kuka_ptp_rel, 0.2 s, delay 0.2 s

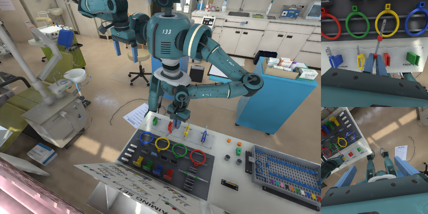R joints 118 17 -86 100 -61 96 -94, 352 -4 1228, 0 0 -100, 0 -100 0, 110. L joints 31 72 -54 129 59 -82 53, 330 298 913, 9 3 -100, -1 -100 -3, 10. Torso joints 473. Base. Camera 780 549 1533, -57 -46 -69, -63 78 0

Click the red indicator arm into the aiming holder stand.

L: PTP_REL {A1 -2.08, A2 -2.82, A3 -1.58, A4 2.04, A5 -4.80, A6 -1.89, A7 7.53}
L: GRIP(0.0)
